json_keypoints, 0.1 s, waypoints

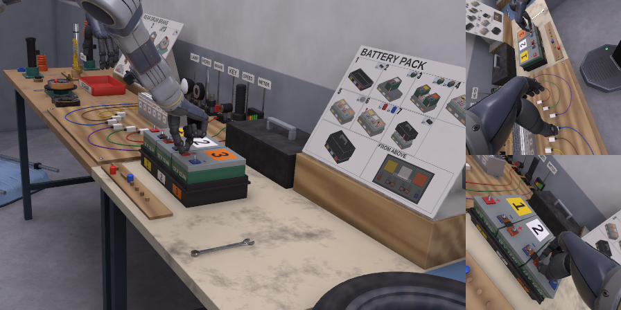R 477 -223 119, 5 2 -100, 95 32 5, 0, tips 13 36 123, 17 54 124, 6 44 70, -10 41 62, -22 40 56. L 419 270 251, -7 25 -97, -25 93 26, 85, tips 15 3 124, 21 -97 125, 4 -97 125, -12 -98 122, -27 -94 107. Base. Camera -91 -1344 534, 50 80 -32, 86 -51 6
{"right": {"points": [470.9, -225.2, 238.4, 467.3, -226.3, 118.0, 486.3, -219.9, 119.1], "thumb": [13.3, 36.0, 123.4], "index": [16.5, 54.1, 123.6], "middle": [6.5, 43.5, 69.7], "ring": [-9.5, 40.8, 62.3], "little": [-21.5, 40.3, 56.0]}, "left": {"points": [427.1, 239.6, 367.3, 406.2, 318.6, 265.0, 432.2, 220.8, 237.8], "thumb": [15.1, 3.0, 124.3], "index": [21.1, -96.5, 125.3], "middle": [3.8, -97.0, 125.3], "ring": [-12.5, -97.6, 121.7], "little": [-27.4, -94.5, 107.2]}, "base": [0.0, 0.0, 0.000]}

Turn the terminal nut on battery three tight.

{"right": {"points": [470.9, -223.8, 234.1, 467.2, -223.8, 113.7, 487.2, -222.6, 114.8], "thumb": [15.8, 40.9, 122.4], "index": [16.5, 53.2, 123.6], "middle": [6.5, 43.6, 70.1], "ring": [-9.6, 40.8, 61.7], "little": [-21.3, 40.3, 56.0]}, "left": {"points": [427.8, 239.9, 367.1, 406.9, 319.0, 264.8, 433.0, 220.8, 237.6], "thumb": [15.2, 3.4, 123.6], "index": [20.8, -97.6, 125.0], "middle": [3.7, -97.0, 125.0], "ring": [-12.4, -97.7, 121.6], "little": [-28.2, -97.4, 105.8]}, "base": [0.0, 0.1, 0.001]}
